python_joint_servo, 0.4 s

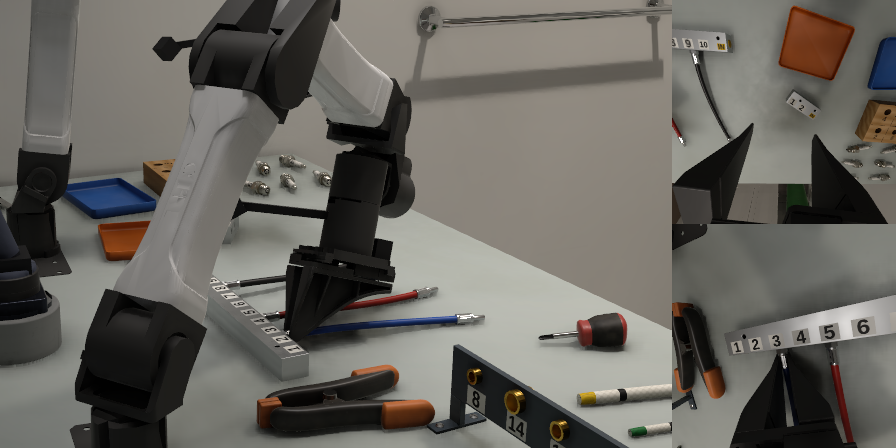R joints 39 38 84 81 92 36, 275 -100 820, -29 -27 -92, -10 96 -25, 10. L joints 12 7 89 84 91 10, 312 242 955, 0 2 -100, 4 100 2, 75. Camera -97 -1124 1278, 36 88 -30, 93 -37 2
right.servo_j([0.680, 0.666, 1.473, 1.408, 1.601, 0.627])
right.gripper.move(0.010)
left.servo_j([0.207, 0.123, 1.558, 1.465, 1.586, 0.171])
left.gripper.move(0.075)

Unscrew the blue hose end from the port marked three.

right.servo_j([0.434, 0.497, 1.780, 1.099, 1.086, 0.212])
right.gripper.move(0.000)
